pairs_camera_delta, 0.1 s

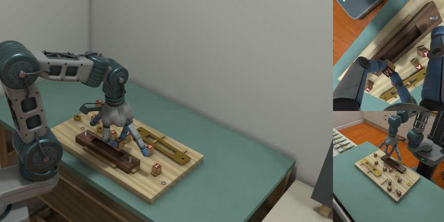R -157 92 1396, -1 77 64, 61 -50 61, 20, tips 0 -20 158, 116 0 145, 0 19 158, -116 0 145. Camera 956, 10 -84 -53

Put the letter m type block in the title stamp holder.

position x=+0 y=+2 z=+1 rotation rx=+0.0 ry=+0.1 rz=+0.0 grip=-15 thumb thumb_x=+0 thumb_y=+3 thumb_z=-1 index index_x=+0 index_y=+0 index_z=+0 middle middle_x=+0 middle_y=-5 middle_z=-2 ring ring_x=+0 ring_y=+0 ring_z=+0
